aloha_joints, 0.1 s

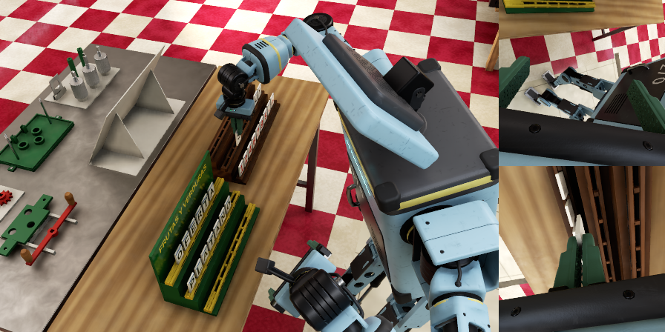R joints 74 88 -68 116 -95 83 -35, 350 -469 171, -1 0 -100, 89 -46 0, 4. L joints 94 76 -51 129 -50 75 -170, 321 211 413, 3 -70 -71, -74 -49 46, 110. Torso joints 488. Base. Camera 448 701 1253, -7 -68 -73, -99 16 -4
[1.646, 1.323, -0.894, 2.245, -0.878, 1.315, -2.960, 1.00, 1.298, 1.539, -1.193, 2.021, -1.651, 1.451, -0.612, 0.04, 0.488, 0.000, 0.000, 0.000]

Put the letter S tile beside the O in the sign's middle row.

[1.646, 1.323, -0.893, 2.245, -0.878, 1.315, -2.962, 1.00, 1.303, 1.394, -1.168, 2.083, -1.694, 1.516, -0.415, 0.00, 0.488, 0.000, 0.000, 0.000]
